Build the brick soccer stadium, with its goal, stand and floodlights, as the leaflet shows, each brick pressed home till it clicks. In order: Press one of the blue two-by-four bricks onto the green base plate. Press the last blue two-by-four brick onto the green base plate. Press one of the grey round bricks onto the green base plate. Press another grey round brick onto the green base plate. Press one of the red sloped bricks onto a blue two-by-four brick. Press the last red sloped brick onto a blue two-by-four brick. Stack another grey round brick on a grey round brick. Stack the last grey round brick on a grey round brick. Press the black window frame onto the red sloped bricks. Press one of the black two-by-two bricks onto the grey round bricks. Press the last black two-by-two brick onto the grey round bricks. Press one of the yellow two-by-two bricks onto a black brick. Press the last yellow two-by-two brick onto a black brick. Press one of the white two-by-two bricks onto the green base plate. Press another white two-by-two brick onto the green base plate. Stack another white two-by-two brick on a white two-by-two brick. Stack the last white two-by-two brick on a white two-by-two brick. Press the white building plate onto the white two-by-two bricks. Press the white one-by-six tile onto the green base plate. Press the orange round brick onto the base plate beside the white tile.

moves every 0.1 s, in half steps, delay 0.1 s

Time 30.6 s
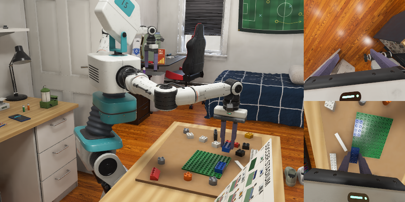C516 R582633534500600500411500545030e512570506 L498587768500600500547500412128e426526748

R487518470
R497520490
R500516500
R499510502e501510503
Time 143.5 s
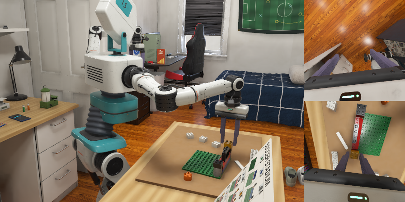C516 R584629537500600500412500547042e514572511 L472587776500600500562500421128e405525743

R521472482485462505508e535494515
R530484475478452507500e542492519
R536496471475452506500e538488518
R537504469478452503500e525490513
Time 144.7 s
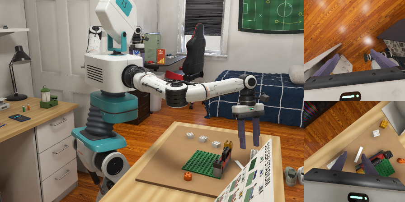C516 R602626522508597479408499461058e524569516 L472587776500600500562500421128e404525743

hold
R500500500
B500500499
B500500497
B500500495
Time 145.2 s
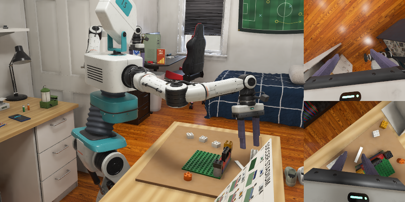C516 R602626522509597479408500461058e524569516 L472587776500600500562500421128e405525743

B500500492
B500500490
B500500489
B500500488
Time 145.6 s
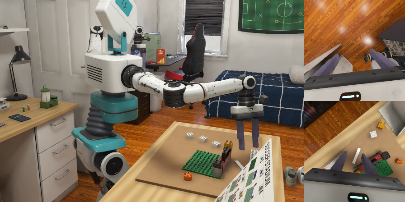C516 R600626519508597479407500463058e522569514 L475587776500600500560500420128e407525744

B500500486
B500500485
B500500484
B500500483
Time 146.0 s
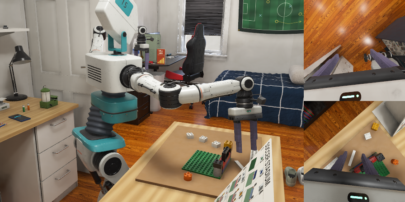C516 R595626512507597478406500467058e517569511 L481587774500600500557500418128e412525745

B500500483
B500500483
B500500483
B500500484
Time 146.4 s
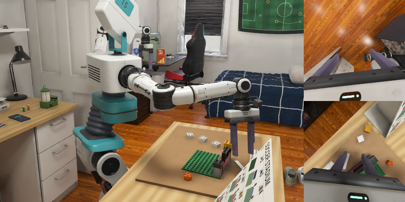C516 R590626505506597478404500471058e511569507 L488587772500600500553500415128e419525746

B500500485
B500500485
B500500486
B500500488
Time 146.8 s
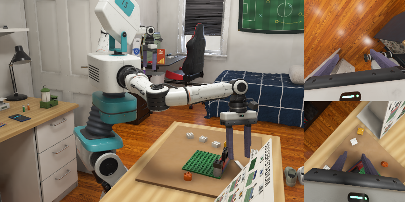C516 R583626497505597478403500477058e506569504 L496587769500600500548500412128e424525747

B500500490
B500500492
B500500494
B500500496
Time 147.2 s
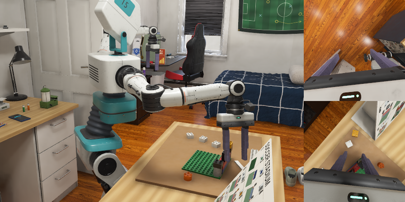C516 R579626492504597478402500480058e502569502 L501587767500600500545500411128e428525748

hold
B500500495
B500500487
B500500482
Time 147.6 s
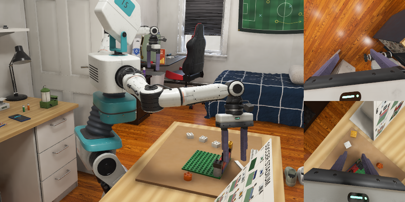C516 R577626491504597477402500481058e500569501 L503587767500600500544500410128e430525748

B500500488
hold
hold
hold
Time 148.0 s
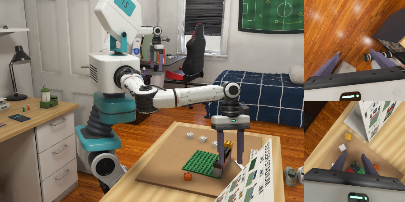C516 R573626486503597477401500484058e496569499 L508587764500600500541500409128e434525748

hold
hold
R510506484
R522512468
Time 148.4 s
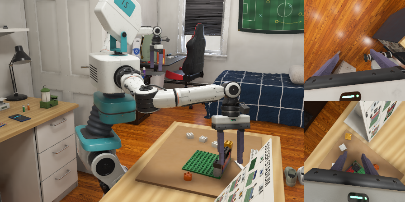C516 R573626486503597477401500484058e496569499 L507587764500600500541500409128e434525748

R533518455
R538522448
R539524444
R538524448
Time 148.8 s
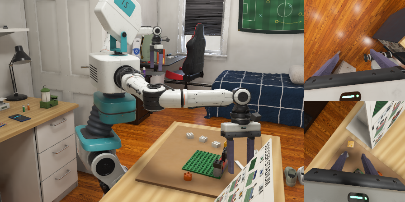C516 R580630476503597478401499484058e503568501 L507587764500600500541500409128e434525748

R533526457
R525528466
R513526481
R504522495
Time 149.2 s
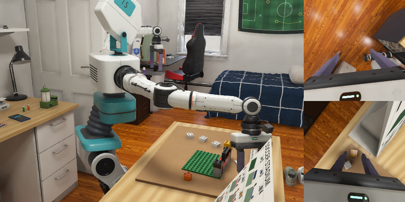C516 R586636467503597478401499484058e513568506 L507587764500600500541500409128e434525748

R500516500
R498510499
hold
hold
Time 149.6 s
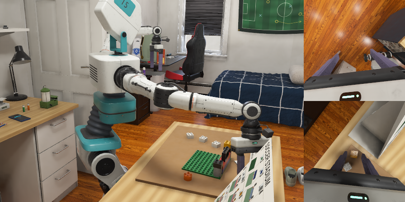C516 R586639467503597477401499484058e513568506 L507587764500600500541500409128e434525748

hold
R502512501
R500524500500500500490
R500528500
R500526500
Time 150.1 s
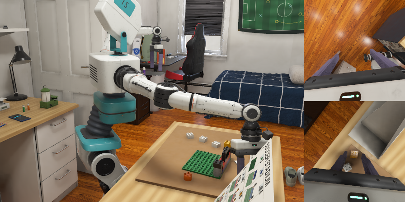C516 R587641467503597477401500484058e513569506 L507587764500600500541500409128e434525748

R499520502
R500514500
R500506500
hold
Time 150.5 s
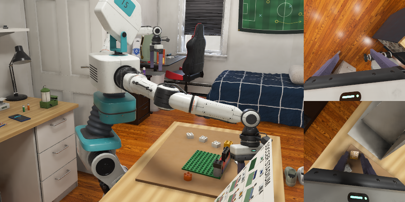C516 R586646467503597477401500484048e514569506 L507587764500600500541500409128e434525748

R500500500500500500460
R500500500500500500460
R500500500500500500469
hold
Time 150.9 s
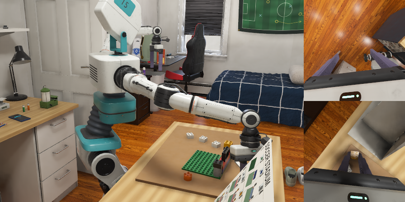C516 R587646467503597477401500484030e514569506 L507587764500600500541500409128e434525748

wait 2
R500488500
R497476503500502500500
R487462523500512500500
R474454544500526500500
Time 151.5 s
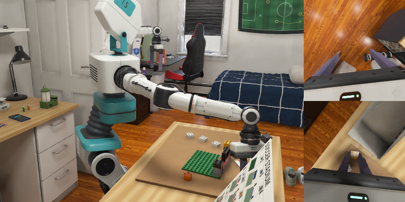C516 R586643468503597477401500486030e513569506 L507587764500600500541500409128e434525748

R462450563500536500500
R454452575502540501500
R450454580502542501500
R450456580501542503500e479504493
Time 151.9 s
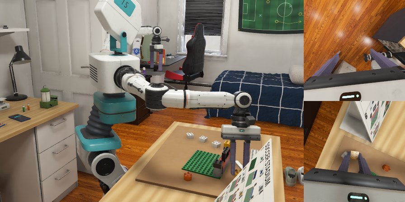C516 R578632482498597477401501512030e505568502 L507587764500600500541500409128e434525748

R454460575501538503500e489508496 Le500504500
R459468566503534503500
R465480555503528503500
R473492545501524503500
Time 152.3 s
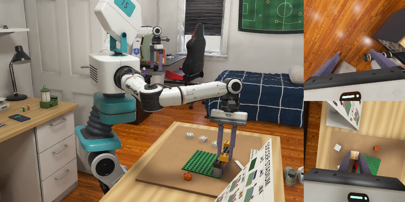C516 R568624497492597479408501538030e501569500 L507587764500600500541500409128e434526748

R483506528
R494518511502504501500
R499518502
R501510498
